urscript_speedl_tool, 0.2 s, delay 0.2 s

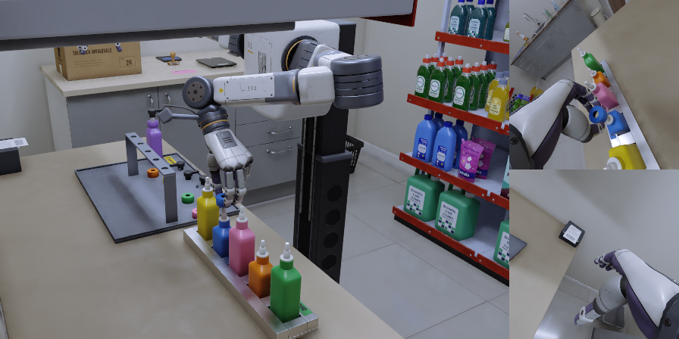R -499 316 1735, 0 100 0, -90 0 -43, 96, tips 15 -12 123, 21 106 124, 4 106 125, -13 107 122, -28 104 102. L -55 482 985, 0 100 0, -58 0 81, 24, tips 15 -27 124, 24 -66 125, 6 -64 124, -11 -43 56, -22 -42 51. Base. Camera 640, 1 39 92, 100 -1 0

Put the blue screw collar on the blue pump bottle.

speedl(in_tool([0.000, 0.000, 0.000, 0.00, 0.00, 0.00]), a=5) # right
rq_move(0) # right
set_thumb([0.000, 0.000, 0.000]) # right
set_index([0.000, 0.000, 0.000]) # right
set_middle([0.000, 0.000, 0.000]) # right
set_ring([0.000, 0.000, 0.000]) # right
set_little([0.000, 0.000, 0.000]) # right
speedl(in_tool([0.005, 0.003, 0.058, 0.00, 0.00, 0.00]), a=5) # left
rq_move(232) # left
set_thumb([0.000, 0.000, 0.000]) # left
set_index([0.000, 0.000, 0.000]) # left
set_middle([0.000, 0.000, 0.000]) # left
set_ring([0.000, 0.000, 0.000]) # left
set_little([0.000, 0.000, 0.000]) # left
set_base([0.000, 0.000, 0.00])
